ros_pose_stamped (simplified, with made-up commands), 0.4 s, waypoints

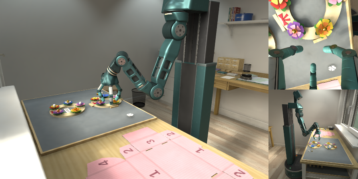R 410 -136 66, 0 -1 -100, -58 81 -1, 64, tips 0 -41 148, 35 20 147, -34 20 146. Base. Camera 892 741 416, -57 -77 -28, -81 59 0
pose: {position: {x: 0.4105, y: -0.1356, z: 0.0658}, orientation: {x: -0.304, y: 0.953, z: -0.004, w: 0.000}}
gripper: {position: 0.0640}
thumb: {thumb_x: 0.0000, thumb_y: -0.0412, thumb_z: 0.1479}
index: {index_x: 0.0347, index_y: 0.0200, index_z: 0.1465}
middle: {middle_x: -0.0343, middle_y: 0.0198, middle_z: 0.1460}
base: {forward: 0.0000, left: 0.0000, turn_left: 0.000}

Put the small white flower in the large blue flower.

pose: {position: {x: 0.3736, y: -0.0020, z: 0.0570}, orientation: {x: -0.532, y: 0.847, z: 0.001, w: -0.001}}
gripper: {position: 0.0632}
thumb: {thumb_x: 0.0000, thumb_y: -0.0397, thumb_z: 0.1460}
index: {index_x: 0.0348, index_y: 0.0199, index_z: 0.1467}
middle: {middle_x: -0.0339, middle_y: 0.0195, middle_z: 0.1460}
